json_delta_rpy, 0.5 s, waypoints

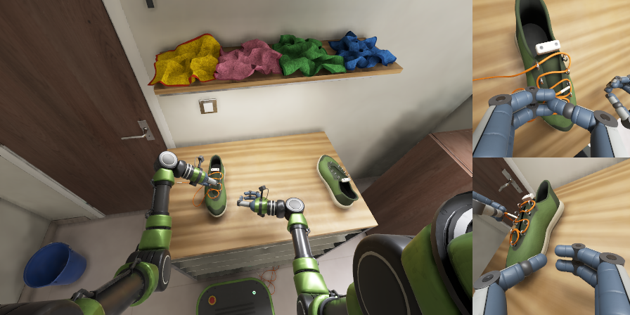R 493 -97 964, 68 54 -49, 36 -83 -42, 10, tips 0 -14 130, 12 13 131, -12 13 131. L 561 43 1004, 17 -37 -91, -49 -84 24, 0, tips 0 3 126, 12 -3 129, -12 -2 129. Base. Camera 107 -11 1787, 59 -9 -80, -15 -99 0

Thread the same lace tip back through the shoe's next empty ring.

{"right": {"position": {"x": -0.1, "y": -0.7, "z": 0.4}, "thumb": {"thumb_x": 0.0, "thumb_y": -0.1, "thumb_z": -0.1}, "index": {"index_x": 0.0, "index_y": -0.4, "index_z": 0.0}, "middle": {"middle_x": 0.0, "middle_y": 0.1, "middle_z": -0.1}}, "left": {"position": {"x": -0.9, "y": -5.9, "z": -8.0}, "rotation": {"roll": 0.0, "pitch": -0.1, "yaw": -0.1}, "thumb": {"thumb_x": 0.0, "thumb_y": -6.3, "thumb_z": -4.3}, "index": {"index_x": 0.0, "index_y": 6.9, "index_z": -4.0}, "middle": {"middle_x": 0.0, "middle_y": 5.8, "middle_z": -3.6}}, "base": {"forward": -0.4, "left": 0.2, "turn_left": 0.0}}
